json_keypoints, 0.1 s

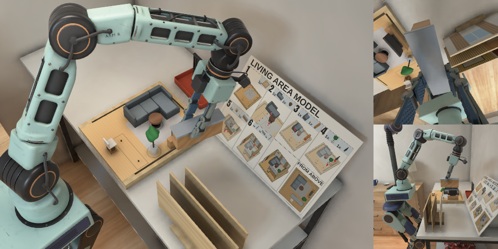R 428 -146 265, -34 11 -93, -30 -95 0, 40. Base. Camera -66 -618 1143, 43 43 -79, 72 -70 1
{"arm": {"points": [468.9, -158.6, 376.6, 437.0, -117.0, 264.5, 418.7, -174.7, 264.7]}, "base": [0.0, 0.0, 0.000]}

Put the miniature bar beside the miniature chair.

{"arm": {"points": [447.6, -131.2, 386.6, 424.5, -87.1, 274.5, 397.6, -130.1, 274.7]}}
